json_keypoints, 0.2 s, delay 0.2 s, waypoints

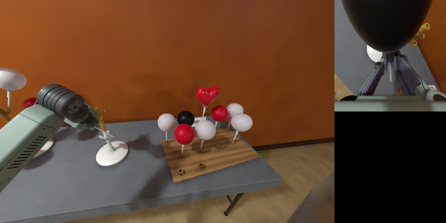R 754 52 321, 62 -4 -79, 49 -76 43, 9. Base. Camera 234 -44 643, 74 -42 -52, -50 -87 0
{"arm": {"points": [680.3, 57.6, 414.8, 747.3, 63.3, 314.4, 761.4, 41.2, 326.7]}, "base": [0.0, 0.0, 0.000]}

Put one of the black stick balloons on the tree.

{"arm": {"points": [755.4, 125.9, 384.5, 824.6, 131.6, 286.1, 835.4, 116.8, 295.0]}, "base": [-0.2, -0.3, 0.000]}
